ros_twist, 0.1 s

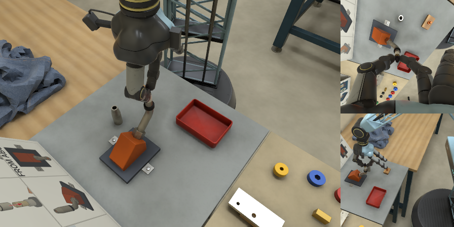R 686 54 187, 0 0 -100, -100 1 0, 10, tips 0 -18 175, 30 121 160, 0 15 178, -30 124 157. Camera 1002 202 564, -57 -18 -80, -31 95 1

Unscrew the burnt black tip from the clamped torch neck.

twist: {linear: {x: -0.004, y: -0.003, z: -0.003}, angular: {x: 0.00, y: 0.00, z: 0.90}}
gripper: {position: 0.000}
thumb: {thumb_x: 0.000, thumb_y: 0.019, thumb_z: -0.009}
index: {index_x: 0.000, index_y: 0.000, index_z: 0.000}
middle: {middle_x: 0.000, middle_y: -0.023, middle_z: -0.016}
ring: {ring_x: 0.000, ring_y: 0.000, ring_z: 0.000}
